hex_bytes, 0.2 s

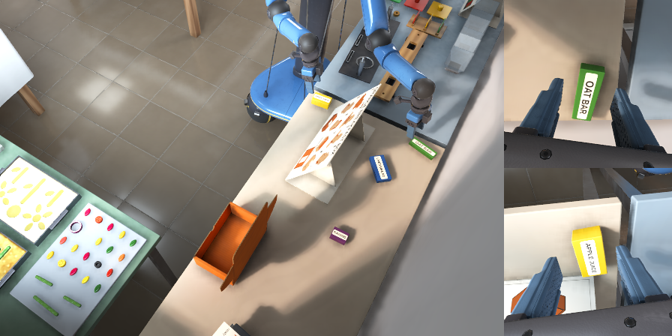R 229 1408 1187, 19 98 -10, 45 0 89, 62. L 619 1423 958, 14 98 -14, 72 0 70, 54. Base. Camera 1507, -2 87 49, 100 2 0

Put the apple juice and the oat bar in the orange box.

7557FF8D37FA81C80160675781E8C581B7FC7FA79E800800800
